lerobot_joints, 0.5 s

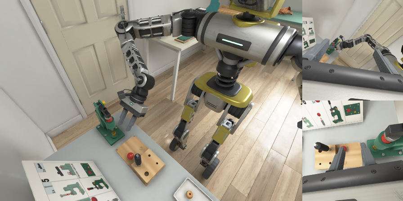R joints 81 50 -108 115 31 -61 -97, 501 -187 176, 64 2 -77, 7 -100 4, 39. L joints 31 37 25 118 -61 89 2, 359 226 529, 25 -97 -7, -88 -25 41, 110. Torso joints 460. Camera 684 157 700, -50 -50 -71, -70 71 -1
{"right_j1.pos": 81.3, "right_j2.pos": 49.5, "right_j3.pos": -107.8, "right_j4.pos": 115.3, "right_j5.pos": 30.8, "right_j6.pos": -61.3, "right_j7.pos": -96.9, "right_grip.pos": 36, "left_j1.pos": 31.0, "left_j2.pos": 37.0, "left_j3.pos": 25.0, "left_j4.pos": 117.9, "left_j5.pos": -61.1, "left_j6.pos": 89.3, "left_j7.pos": 2.4, "left_grip.pos": 100, "t1.pos": 459.9}

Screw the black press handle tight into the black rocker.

{"right_j1.pos": 85.3, "right_j2.pos": 30.4, "right_j3.pos": -103.7, "right_j4.pos": 91.3, "right_j5.pos": 68.9, "right_j6.pos": -66.0, "right_j7.pos": -118.5, "right_grip.pos": 36, "left_j1.pos": 31.0, "left_j2.pos": 37.0, "left_j3.pos": 25.1, "left_j4.pos": 117.8, "left_j5.pos": -61.1, "left_j6.pos": 89.3, "left_j7.pos": 2.4, "left_grip.pos": 100, "t1.pos": 459.9}
